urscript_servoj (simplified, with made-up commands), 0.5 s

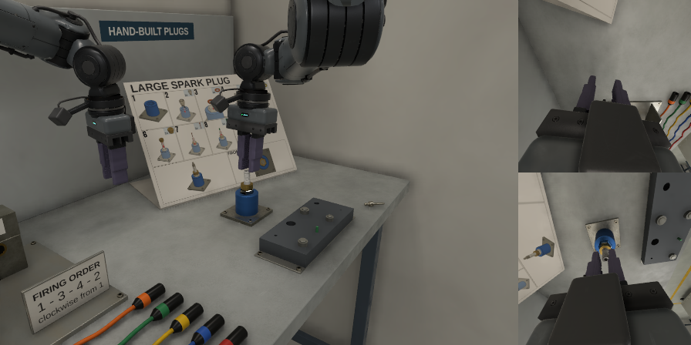R joints 11 3 7 72 -61 -84 100, 445 -230 115, -6 7 -100, -72 -69 0, 17. L joints 33 7 -53 59 -68 -57 52, 441 40 112, 0 0 -100, -85 -52 0, 33. Torso joints 737. Base. Camera -300 -93 387, 91 -19 -36, -20 -98 1
right: servoj([0.1978, 0.0600, 0.1169, 1.2482, -1.0730, -1.4622, 1.7485])
right: rq_move(210)
left: servoj([0.5837, 0.1185, -0.9193, 1.0349, -1.1827, -1.0000, 0.9029])
left: rq_move(166)
set_torso([0.737])
set_base([0.000, 0.000, 0.0000])

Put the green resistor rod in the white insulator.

right: servoj([0.1566, 0.0511, 0.1677, 1.3083, -1.1428, -1.4852, 1.7239])
left: servoj([0.5827, 0.1182, -0.9195, 1.0356, -1.1828, -1.0002, 0.9037])
set_base([0.000, 0.000, -0.0004])
